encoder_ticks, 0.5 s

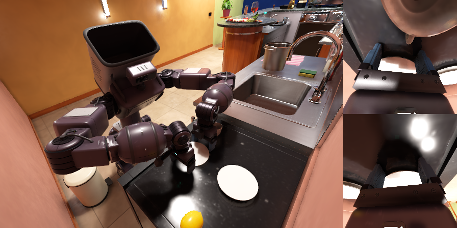R joints 140 72 -89 109 -78 80 156, 721 -144 16, 0 5 -100, -100 0 0, 80. L joints 132 52 -74 100 95 -90 -11, 721 3 18, 0 -6 -100, 100 0 0, 80. Torso joints 40. Camera 1024 -446 570, -61 54 -58, 71 70 -9
3640,2871,1031,3293,1160,2964,3824,80,3547,2634,1210,3191,3124,1028,1919,80,40

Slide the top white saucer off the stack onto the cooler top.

3646,2879,1038,3294,1171,2971,3818,94,3551,2641,1218,3194,3131,1024,1911,92,40
